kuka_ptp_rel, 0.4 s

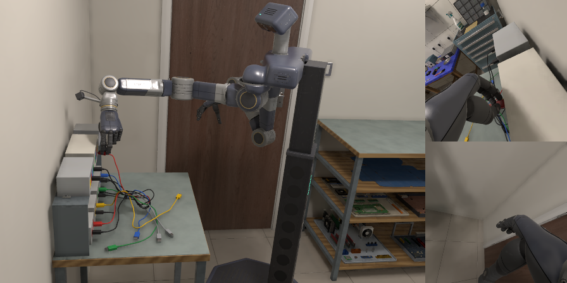R joints 27 5 -3 128 14 -98 -17, 388 -279 134, 0 0 -100, 100 0 0, 96, tips 15 -12 123, 21 106 124, 4 106 125, -13 107 122, -28 104 102. L joints -4 87 81 46 -119 -87 90, 542 495 222, 8 8 -99, 64 -77 -1, 2, tips 12 -45 121, 23 -63 126, 4 -61 127, -10 -43 56, -22 -42 51. Torso joints 661. Base. Camera -225 1759 834, 26 -90 -36, -95 -30 8

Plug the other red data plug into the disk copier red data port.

L: GRIP(0.3)
SET_base({forward 0.1, left -0.1, turn_left -0.04})
